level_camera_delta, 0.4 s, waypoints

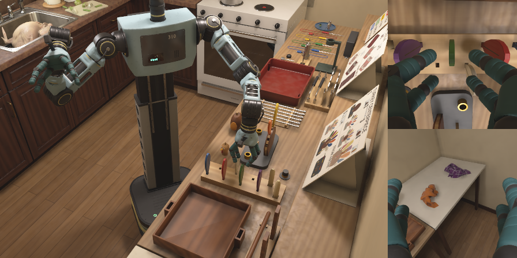R -443 619 1032, 15 24 -96, -98 13 -13, 112, tips 19 -66 131, 19 66 131, -19 66 131, -19 -66 131. L 186 1007 1083, -8 99 -15, -90 0 44, 36, tips 19 26 131, 19 -26 131, -19 -26 131, -19 26 131. Base. Camera 1168, 0 62 79, 100 1 0

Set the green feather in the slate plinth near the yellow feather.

R500500500500500500500 L499525496500500500488t500492500i500506500m500508500r500491500
